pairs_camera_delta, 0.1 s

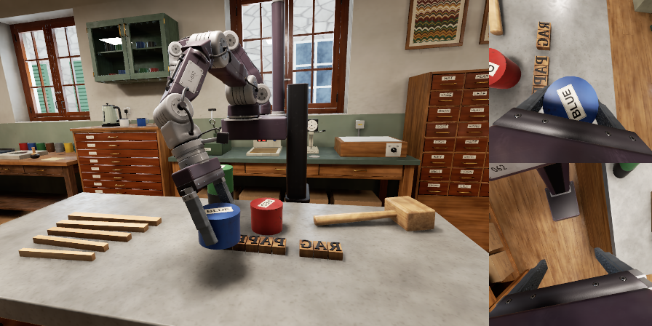R -307 -260 1197, 3 98 22, -21 22 -95, 110. L -46 136 529, 40 92 2, -41 20 -89, 92. Camera 339, -3 -98 -21

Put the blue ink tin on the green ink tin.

R: position x=+0 y=+0 z=+0 rotation rx=-0.1 ry=+0.0 rz=+0.0 | L: position x=-3 y=-43 z=+39 rotation rx=+0.4 ry=-7.2 rz=-2.1 grip=-10
